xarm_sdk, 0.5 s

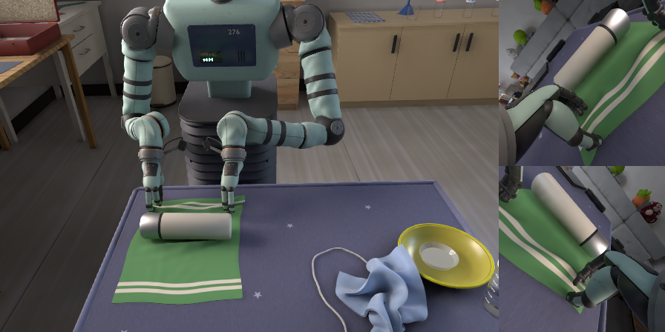R 443 -164 683, 2 1 -100, 100 0 2, 18, tips 13 17 104, 17 38 101, 3 57 104. L 442 26 682, 3 0 -100, -100 0 -3, 45, tips 13 -2 104, 18 -61 105, 4 -59 106. Base. Camera 1252 126 1317, -84 -5 -54, -4 100 -3
right.set_servo_cartesian([443.2, -163.9, 682.9, 178.8, -0.3, 90.2])
right.set_gripper_position(193)
right.move_thumb(12.7, 16.6, 104.2)
right.move_index(16.8, 38.3, 101.1)
right.move_middle(3.5, 56.6, 103.8)
left.set_servo_cartesian([441.6, 26.4, 682.4, -178.6, 0.1, -89.9])
left.set_gripper_position(476)
left.move_thumb(12.7, -2.0, 103.9)
left.move_index(18.1, -60.9, 105.5)
left.move_middle(3.7, -58.6, 105.6)
base.move(0.0, 0.0, 0.0)

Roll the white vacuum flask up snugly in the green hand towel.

right.set_servo_cartesian([445.0, -164.4, 679.4, 178.5, -0.2, 90.2])
right.set_gripper_position(0)
right.move_thumb(14.3, 36.1, 99.9)
right.move_index(15.9, 28.2, 99.6)
right.move_middle(3.5, 44.0, 102.6)
left.set_servo_cartesian([441.1, 26.3, 679.1, -179.0, 0.2, -89.9])
left.set_gripper_position(43)
left.move_thumb(14.2, -30.0, 101.2)
left.move_index(17.2, -40.8, 101.1)
left.move_middle(3.7, -47.5, 102.8)
base.move(0.1, 0.0, 0.0)
